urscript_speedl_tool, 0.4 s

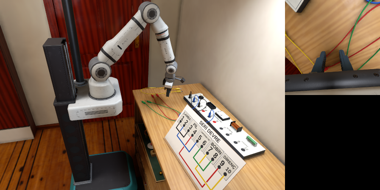R 197 720 1197, 1 98 19, -30 19 -93, 32. Base. Camera 817, 1 53 85, 100 -2 0

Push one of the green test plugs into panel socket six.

speedl(in_tool([-0.140, 0.045, 0.012, -0.11, -0.94, 0.42]), a=5)
rq_move(181)
set_base([0.000, 0.000, 0.000])
